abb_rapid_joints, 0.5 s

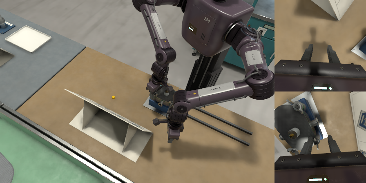R joints 107 -5 -120 89 -59 17 -94, 429 71 121, 0 0 -100, 99 14 0, 43. L joints 104 48 -127 92 -63 9 -84, 505 299 91, 0 0 -100, -60 -80 1, 40. Torso joints 860. Base. Camera 971 599 1088, -38 -49 -78, -82 56 5
T_ROB_R: MoveAbsJ [106.8,-5.2,-119.7,88.6,-59.1,17.3,-93.9], vmax, fine, tool0;
T_ROB_R: g_MoveTo 42.8;
T_ROB_L: MoveAbsJ [103.9,47.5,-126.9,91.7,-63.2,8.7,-83.6], vmax, fine, tool0;
T_ROB_L: g_MoveTo 40.4;
Set_torso [860.1];
Set_base [0.0,0.0,0.0];

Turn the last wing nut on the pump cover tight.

T_ROB_R: MoveAbsJ [106.3,-2.9,-120.3,92.2,-58.3,15.0,-93.3], vmax, fine, tool0;
T_ROB_L: MoveAbsJ [103.9,47.5,-126.9,91.6,-63.2,8.7,-83.6], vmax, fine, tool0;
Set_base [0.0,0.1,0.0];
